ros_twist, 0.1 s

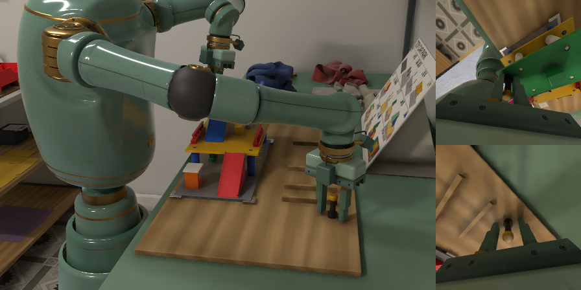R 611 -260 828, -1 -1 -100, 81 -59 0, 40. L 305 135 968, -15 -13 -98, 65 -76 0, 19. Base. Camera 523 -1142 1338, -15 91 -38, 99 15 -4

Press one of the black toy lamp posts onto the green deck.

right_twist: {linear: {x: 0.000, y: 0.000, z: 0.000}, angular: {x: 0.00, y: 0.00, z: 0.00}}
right_gripper: {position: 0.000}
left_twist: {linear: {x: 0.000, y: 0.000, z: 0.000}, angular: {x: 0.00, y: 0.00, z: 0.00}}
left_gripper: {position: 0.032}
cmd_vel: {linear: {x: 0.000, y: 0.000}, angular: {z: 0.00}}
